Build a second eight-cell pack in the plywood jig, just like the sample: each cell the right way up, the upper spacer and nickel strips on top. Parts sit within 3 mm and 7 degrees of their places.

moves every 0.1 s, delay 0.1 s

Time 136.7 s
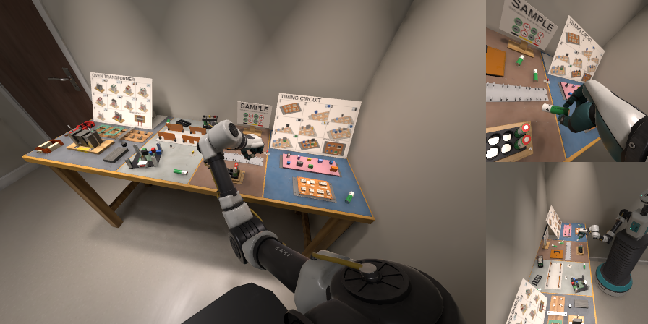C541 R510604382519597513569477569006t515532625i516561625m507545564r490543556l478542551e506612299 E470538

R480496503488490488500t502509497i501492498r499500501l501500501
R481497503488491488500
R481497503489491487500
R481498502489491487500
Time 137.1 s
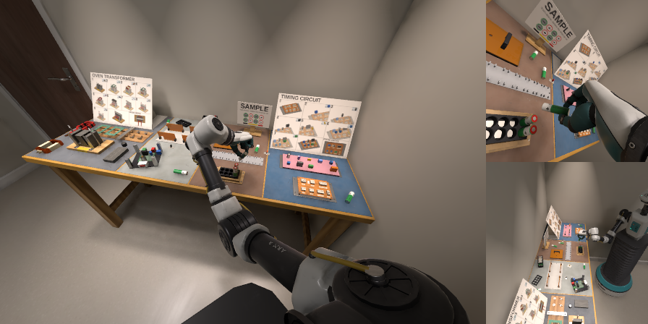C541 R503604384536593500555479581005t517533624i515561626m507545564r490543557l479542552e499606301 E470538

R480497502489490487500
R480497503488490487500
R480498503488491487500
R482499502489491487500t500507498
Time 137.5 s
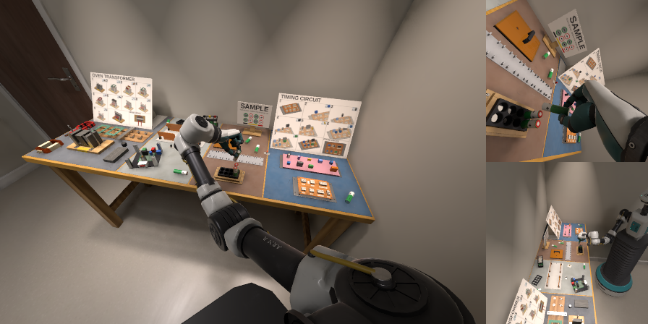C541 R495603385553584491539485591005t517533624i515562626m507545564r489543557l479542552e493600303 E470538

R481501502489490487500
R482503502489491488500
R485508501489492489500
R489517500491493490500
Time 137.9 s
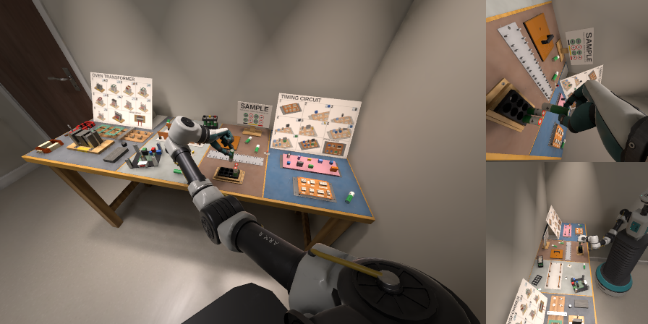C541 R489604386569571486525494597005t517533624i515561626m507545564r489543557l479542552e489594304 E470538

R494523499494495493500
R499524498
R502517498
R502508498
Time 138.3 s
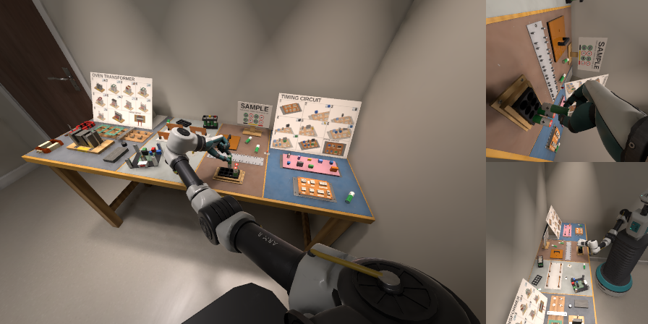C541 R487613386576564485519500598005t517533624i515561626m507545564r489543557l479542552e488594304 E470538

hold
hold
R504499497500500501500
R507501495501500502500
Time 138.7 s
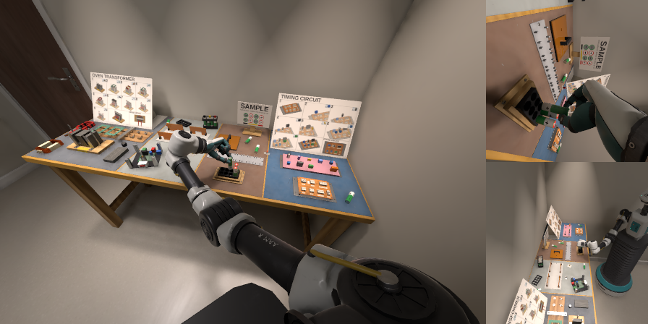C541 R488615386575564485519500598005t517533624i515561626m507545564r489543557l479542552e488595303 E470538

R507502496
R503503498
R500502499
R499503499
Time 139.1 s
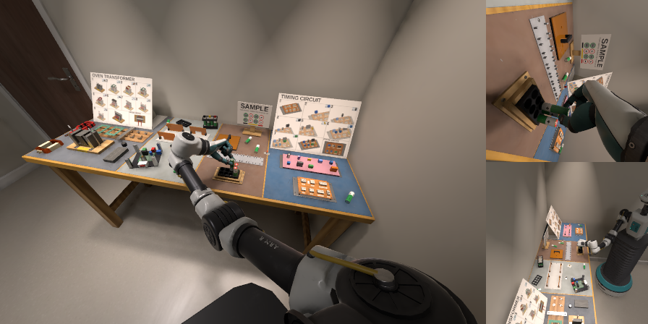C541 R489616385574565486519499598005t517533624i515561626m507545564r489543557l479542552e490598302 E470538

R499502498
R500502498
R500503498
R500503499
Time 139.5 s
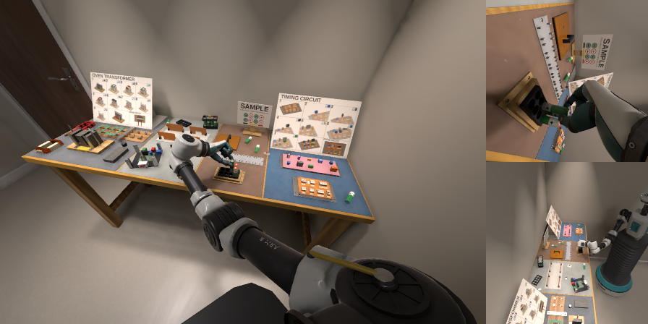C541 R489618385574565486519499598005t517533624i515561626m507545564r489543557l479542552e490598302 E470538

hold
Rt499507498i502490497
hold
hold
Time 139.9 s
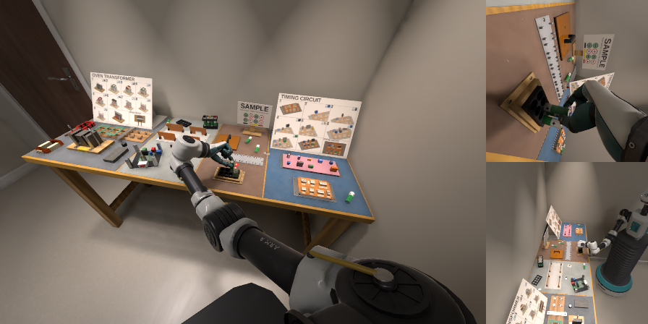C541 R489619385574565486519499598005t516533624i516561626m507545564r489543557l479542552e490599302 E470538

hold
R499501498
R499504498
R500506499
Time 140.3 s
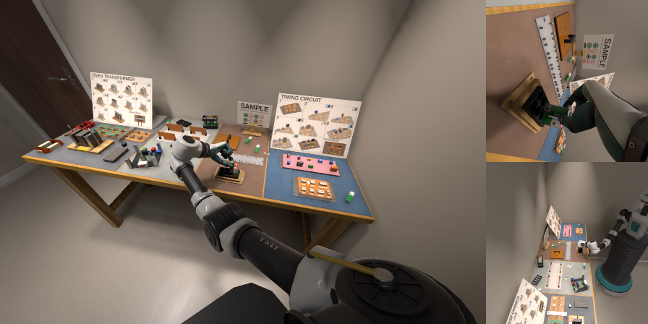C541 R489620385574565486519499598005t516532624i516561626m507545564r489543557l479542552e490599302 E470538

R500505499t500506499i501493498
Rt500502500i500498500
Rt500499500i500501500
Rt500497500i500503500
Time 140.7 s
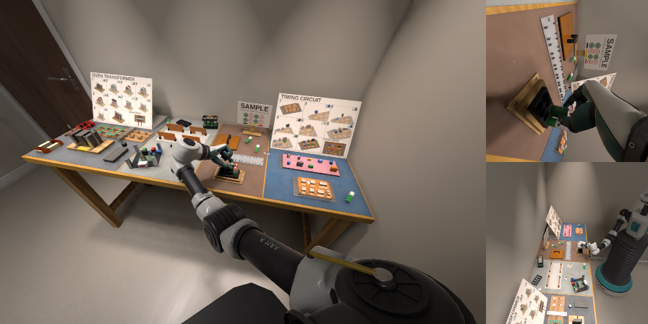C541 R489622385574565486519499598007t516532625i516562626m507545564r489543557l479542552e490599301 E470538

Rt500495500i500505500
Rt499495500i499506500m500500503r500500502l500500502
Ri499504500m500499506r501497504l501498505
R500499499m499498508r500499504l500499504
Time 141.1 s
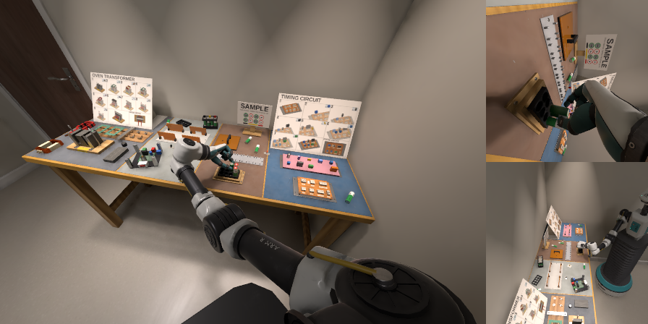C541 R489622385574565486519499598015t516527625i515568626m507545566r490543558l478541553e490599301 E470538

Rm499499506
Ri500499500m500499503r500500502l500499503
Rm500500502r500500502
Rr500500502l501499503
Rm500501502r500500502
hold
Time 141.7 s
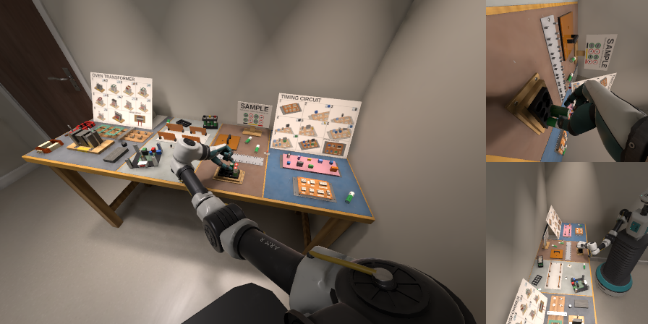C541 R489622385574565486519499598015t515526625i515568626m506543573r490541564l479539559e490599301 E470538

Rr500499501
Rr500499501
R500491498
R501479499502501501500r500500501
R504473500505504504500
R509477501509508507500
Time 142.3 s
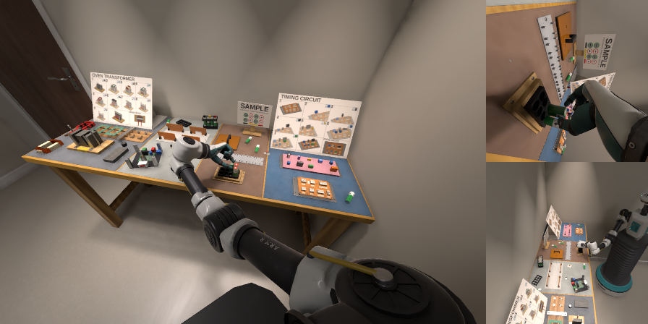C541 R490619385574566486520499598015t515526625i515568626m506544574r490540566l479539560e490599302 E470538

R512484501512511509500t500498500i500502500
R513489502513511510500
R512493502513511510500
R512495501513511510500
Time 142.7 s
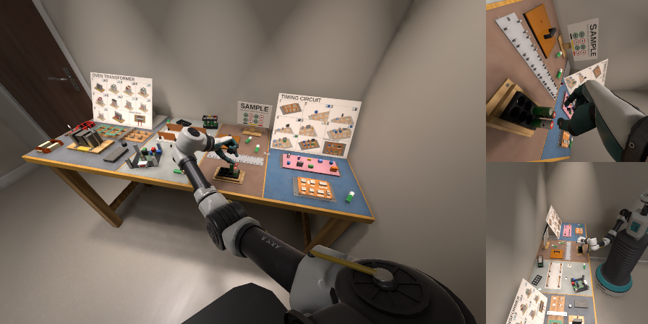C541 R493613386564576488533487593017t515524625i515569626m506544575r490541566l479539560e492599303 E470538

R512496501513511510500
R513496501513511510500
R513497501513512510500
R512498500513511510500
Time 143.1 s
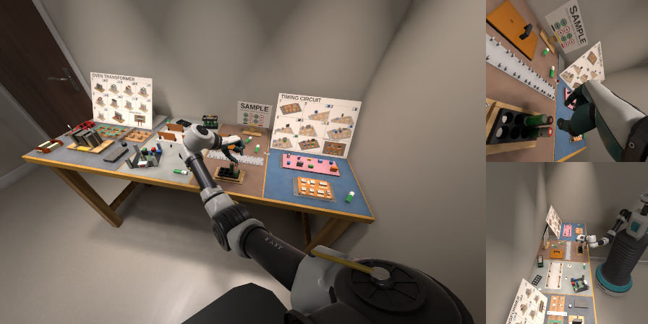C541 R499612388548587495552476582018t515524625i515570626m506544575r490541566l479539560e496603303 E470538

R512498500513511509500
R512497501512511509500
R512497501512511510500
R512498501513511510500
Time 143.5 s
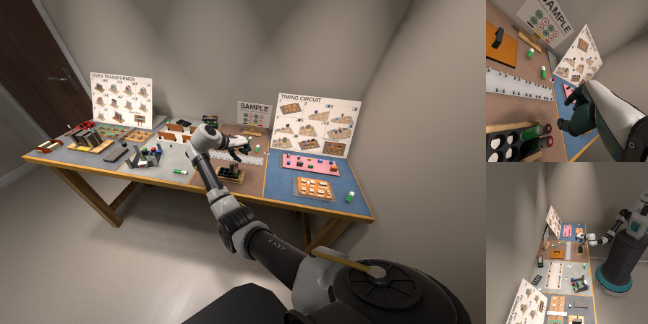C541 R503612389536593504568471567018t515524625i515570626m506544575r490541566l479539560e500605303 E470538

R512498500513511510500
R512498500513511510500
R512498500513512510500
R512498501513512510500
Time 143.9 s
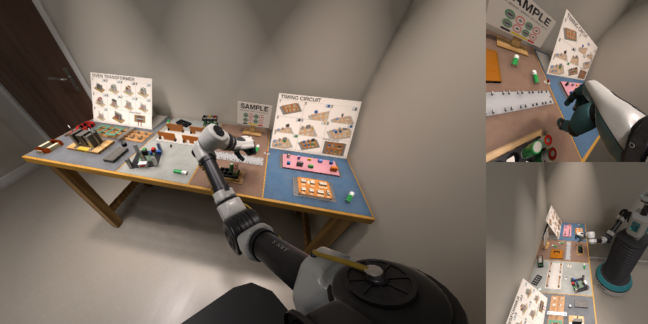C541 R507612390525596516580471553018t515524625i515570626m506544575r490541566l479539560e503608303 E470538

R511498500513511510500
R512498500513511510500
R512498500513511509500
R512499500513511509500
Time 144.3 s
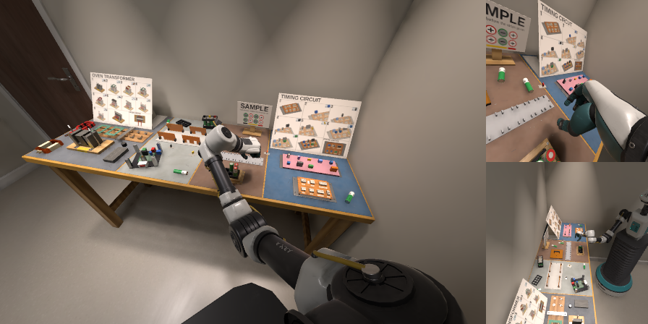C541 R512612391514594530591475533018t515524625i515570626m506544575r490541566l479539560e507610302 E470538

R511500500513511510500
R511501500513511510500
R512503500513511510500
R511505500512511510500
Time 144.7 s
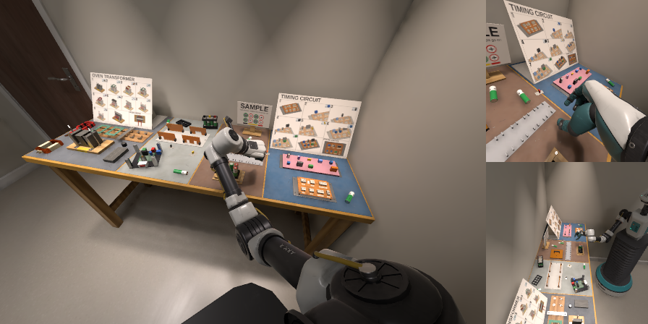C541 R516612393508589546598484514018t515524625i515570626m506544575r490541566l479539560e511613301 E470538

R511512501512511510500
R510523501512510509500
R507523500509508506500
R503512498504504503500
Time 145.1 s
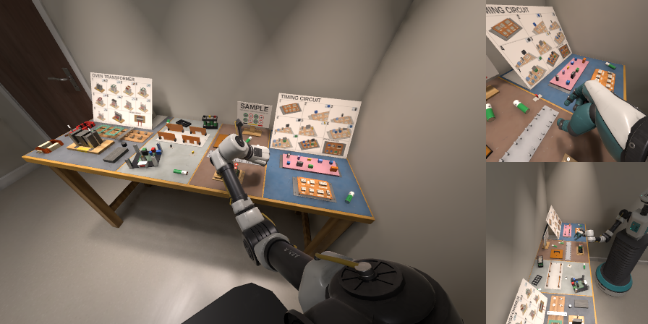C541 R521618394504580560600497497018t515524625i515570626m506544575r490541566l479539560e517617298 E470538

hold
hold
R500498499
hold
B500501494
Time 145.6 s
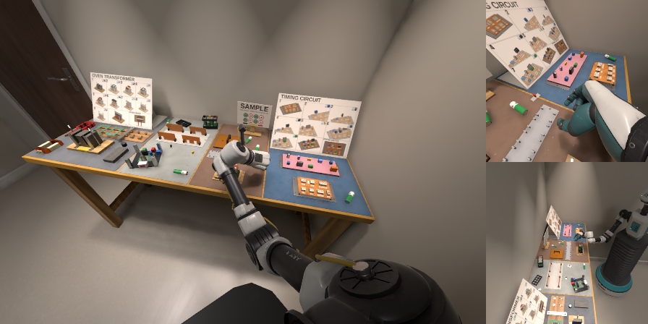C541 R522622394504578562600500494018t515524625i515570626m506544575r490541566l479539560e518618297 E470538

B501503483
B502505469
B504507458
B504508447
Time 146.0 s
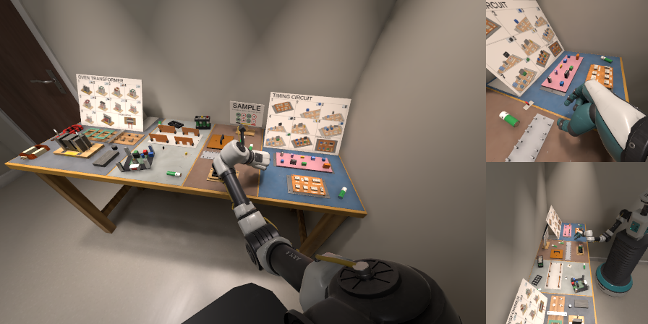C541 R522622394504578562600500494018t515524625i515570626m506544575r490541566l479539560e517618297 E470538

B505510438
B505511430
B506512425
B506512422
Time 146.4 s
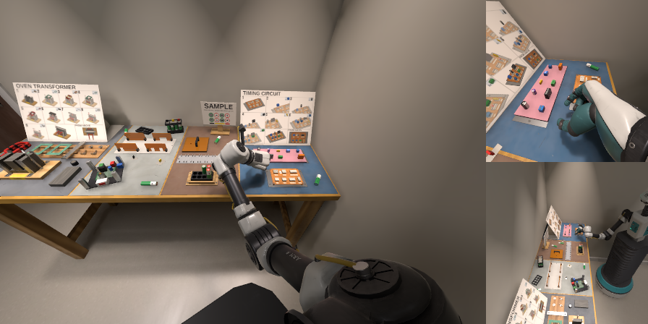C541 R522622394504578562600500494018t515524625i515570626m506544575r490541566l479539560e516618298 E470538

B507513419
B507512421
B506512423
B505511429
